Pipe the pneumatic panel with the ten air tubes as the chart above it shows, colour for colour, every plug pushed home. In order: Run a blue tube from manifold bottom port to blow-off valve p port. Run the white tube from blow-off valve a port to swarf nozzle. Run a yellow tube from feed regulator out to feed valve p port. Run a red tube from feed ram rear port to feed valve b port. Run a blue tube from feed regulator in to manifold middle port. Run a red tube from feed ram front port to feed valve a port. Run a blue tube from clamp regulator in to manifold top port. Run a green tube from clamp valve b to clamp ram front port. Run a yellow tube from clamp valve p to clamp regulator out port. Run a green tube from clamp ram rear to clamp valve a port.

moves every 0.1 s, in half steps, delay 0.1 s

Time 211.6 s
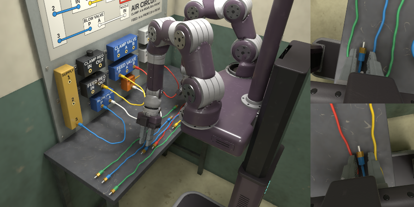C536 R559705553524591535583500444023e547583530 L496705460485590459418511555023e511585474

hold
hold
R502498500 L502498500
R502498502
L502498500
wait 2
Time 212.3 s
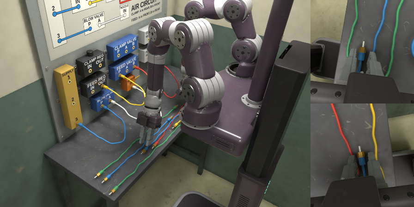C536 R559705553524591535583500444023e548583530 L496705461485590459418511556023e512585474

hold
R498510498 L502510496500498502500
R496522498 L501522494
R496528500 L502528496500498500500
R496526500 L502530496
R498522498 L502524498
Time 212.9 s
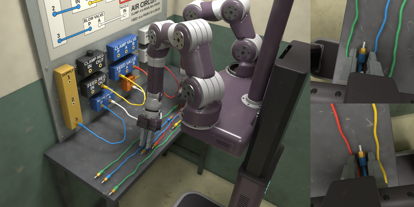C536 R558709553524591535583500444023e546588531 L496709460485590459417511554023e511589474

R502518498 L502516498
L502512498
R502508498498500500477 L502512498502500500477
hold
hold
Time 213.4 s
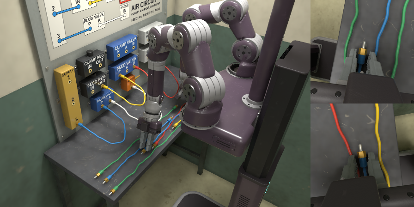C536 R557712553523591536583501444013e545591531 L496712460483590460416509554013e511592475

hold
hold
hold
hold
hold
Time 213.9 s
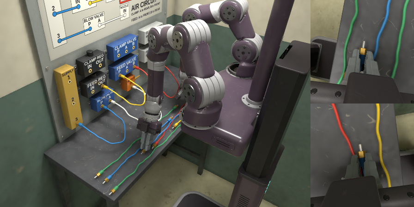C536 R557712553523591536583501444013e545591531 L496712460484590460416509554013e511592475

hold
hold
hold
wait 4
R503500494
R505492490 L504508496
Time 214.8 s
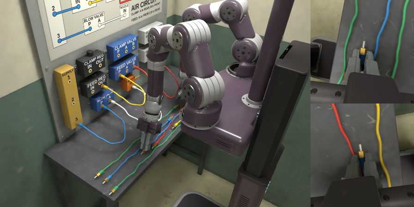C536 R557712553523591536583501444013e545591531 L496712460484590460416510554013e511592475

R509492489 L505508494
R511496489 L507508491
R509500491e507502493 L507508491500500498500
R506502496502500500510e506506496 L507508491498500498510
R502502498500500500506e502504500 L507508491498500498506
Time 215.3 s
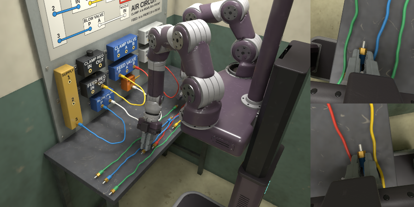C536 R559712551524591535583500444013e547590529 L496712460484590460417509554013e512592475

L503506494500500498500
R500498500500500500500 L502502496
hold
R502502498 L502506496
R502506498 L502508496
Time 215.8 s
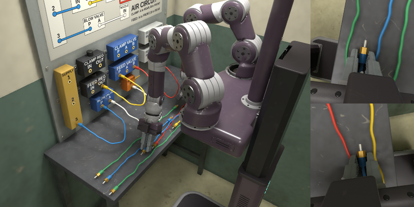C536 R559712551524591535583500444019e547590530 L497713460484590460417510554018e511593474

R502506500 L501510494
R500506500
R500506500500500500481 L501512494500500498481
hold
R500500500 L498500502500500500500
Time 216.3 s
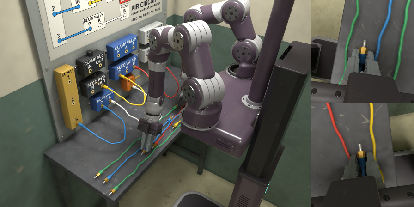C536 R559713551523591535583501444018e547591529 L497713460484590460417509554012e512593474

hold
R500500500
L500500498
hold
hold
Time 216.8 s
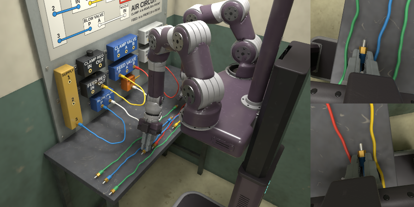C536 R559712551523591535583500444013e547591530 L497713460484590460417509554013e512593474

R500500498500500500510
R500500498500500500506
hold
hold
hold
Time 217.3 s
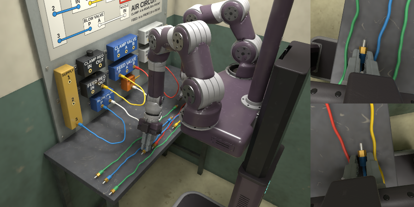C536 R559713551523591535583500444019e547591530 L497713460484590460417509554013e511593474

R502502500
R502504502
R502504500
hold
hold
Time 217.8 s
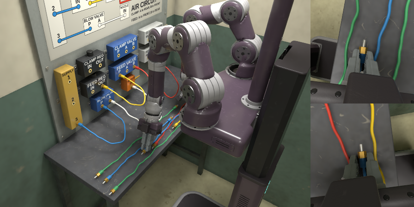C536 R559714552523591535583500444019e547592530 L497713460484590460417509554013e511593474

hold
R502500500502500500481
hold
hold
hold
R500500498
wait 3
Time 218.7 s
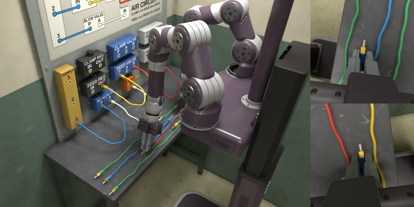C536 R559713552524590536583501444013e546592530 L497713460484590460417509554013e511593474

R504490498 L502490496
R506480496 L503478494
R507462493500498502500 L507460493502502502500
R507444489500494502500 L510446495502506502500
R501430490498488504500 L508432503504514500500
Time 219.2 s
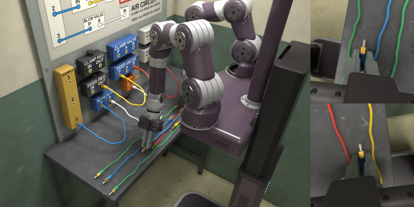C536 R560706551521591536584502446013e550584528 L498705459482591462418508556013e514585472

R491426491499480506500 L501424510506522501500
R475428486499472510500 L487426515508528501500
R458432477499468512500 L473434518508532501500
R443444467497466512500 L455446516508534501500
R432456458497464512500 L441456511510534503500
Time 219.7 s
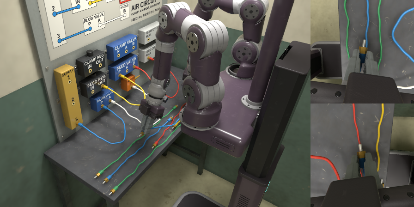C536 R551687545503593538595510469013e559565519 L493687463473593475436502577013e519567461

R426462450497462514500 L432462508510532503500
R421464446497462514500 L430466508510532503500
R421466444497464514500 L430466508510534503500
R419466445497464514500 L430466508510534503500
R419466445497462514500 L430466508510532503500
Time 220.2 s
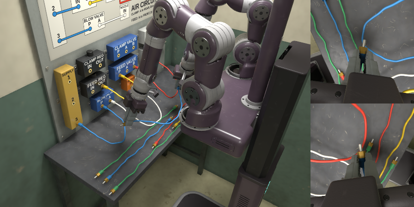C536 R533679533481592534598520499013e562559509 L476679465467594492459493591013e515562451

R421464444495462514500e506482479 L430466508512532505500
R421464442495464516500 L430466508512532505500
R421464442497464514500 L430466508510532503500
R419464445497462514500 L432466506510534503500
R417466449497464514500 L434466506510534503500
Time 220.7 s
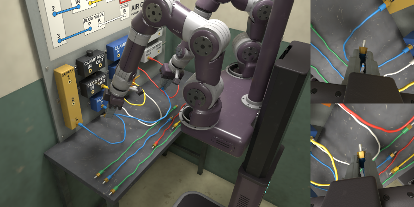C536 R509669516458589521588534534013e564555503 L455669467465593515493482598013e505555443

R414470459497466514500 L438468499512534503500
R407474470497466514500 L439470491512534503500
R402476480497468512500 L441472485512534503500
R400478486497470512500 L444472483512534503500
R399478489497470512500 L446472478512536505500
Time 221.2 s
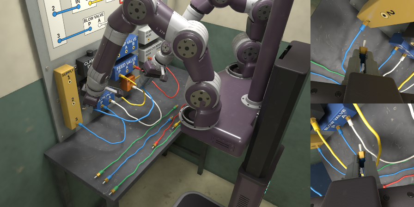C536 R484663509445584504570543556013e560562504 L438662464472589535525471592013e492553435

R401476488497472512500 L446472478512536505500
R409478490499474512500 L452474480512532503500
R419482491499476512500 L458478481510528501500
R439486493499482510500 L469484487506522501500
R462488497499488508500 L481488492504514502500
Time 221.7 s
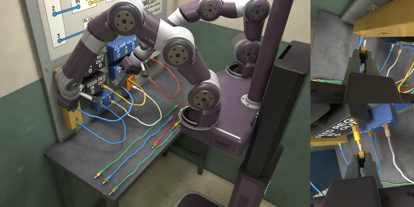C536 R461659506439579490552549570013e553574506 L425656459482585550551464578013e484557427

R484492499
hold
R502496500
hold
hold
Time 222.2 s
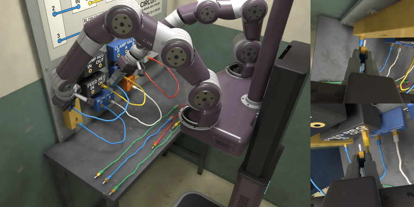C536 R458658506438578489550550571013e552576506 L424655458483584552553464577013e483558426

hold
hold
R504498502 L504498502
hold
hold
hold
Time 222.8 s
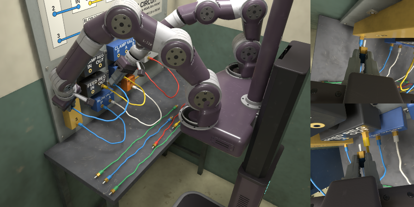C536 R458659506438578489550550571013e552576506 L424655458483584552553464577013e483558427

R497502492 L509502509
R488506481 L516510521
R479512470 L525518532
R473516462 L529524540500502502500
R472516458498500500500 L532526543
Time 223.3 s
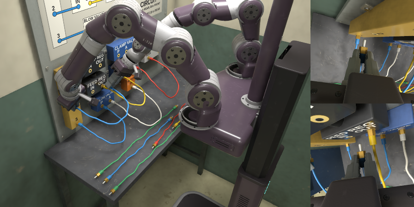C536 R454661501438578489550550571013e549577505 L427659464483584552553464577013e483558429

R472516458 L530526544
R473514468 L521522538
R476510482 L511516531
R482506496 L502510520
R488502505 L497504510
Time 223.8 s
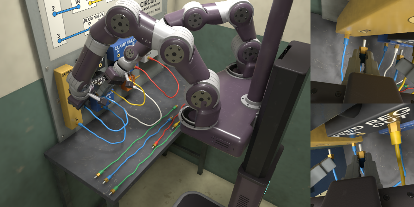C536 R446666493439578488550550570013e540580501 L432665474483584552554464576013e483561435

L496498504
hold
hold
hold
R503500508 L498498494
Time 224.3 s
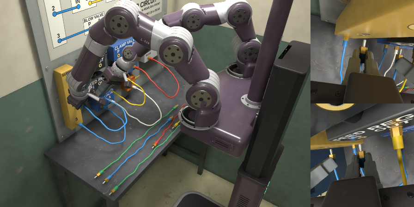C536 R445666494438578488550551570013e539581501 L431666475483584552554464576013e482562436

R501502514 L491498491
R497502512 L490498495
R497502508 L492498503
R497500506 L495500506
R494500504 L497500506
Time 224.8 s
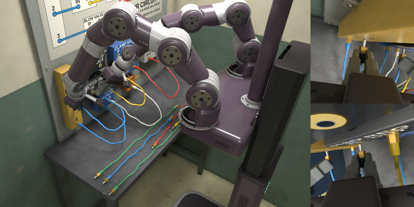C536 R444667496438578488550551570013e538583502 L428666474483584552554464576013e481563435

R495500506 L495500506
R493500509 L493500509
R489500509 L487500513502498502500
R487500511 L483500515
hold
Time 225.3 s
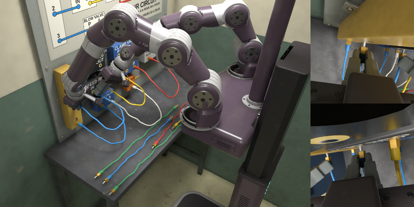C536 R442667498438578488550550570013e536584503 L427666475483584552553463576013e480565436

L493500509
R494500504
hold
R493500507 L491500509
R487500511 L485500513
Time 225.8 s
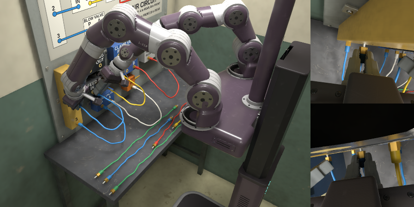C536 R442667498439578488550550570013e536584503 L427666475483584552553463576013e479565436

R481500516 L479500518500500502500
R475500518 L476500520
R474500520 L474500522
R477500516 L476500522
R477500516 L479500518
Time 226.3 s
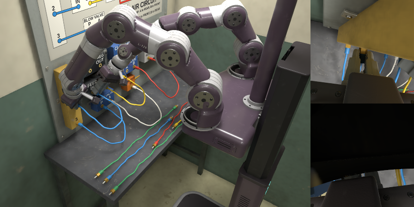C536 R441667499440579487550550571013e534586504 L425666476484584551553464576013e478566437

hold
hold
R491500507 L493502509
R502500500 L504502502
R506500498 L508500499
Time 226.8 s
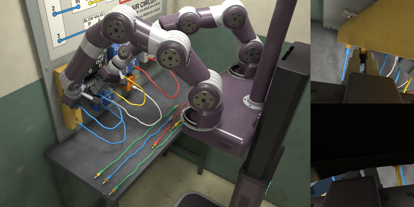C536 R441667499439578487550550570013e534586504 L425666476483584552554463576013e478566437

hold
R502500502 L502500504
R498500504 L499500506
hold
hold
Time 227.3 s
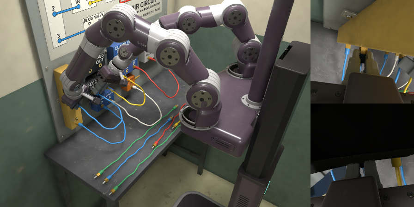C536 R441667499438578488550551570013e535585504 L425666476483584552554464576013e479565437

R498500502
hold
R498500502500500500510
R500500500500500500509
R504500500
hold
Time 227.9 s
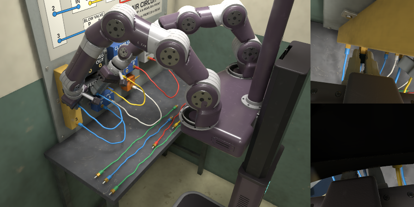C536 R440667499438578488550550570022e535585504 L425666476483584552554464576013e479565437

hold
R502498500 L495500506
L491500511
L487500513
L483500515
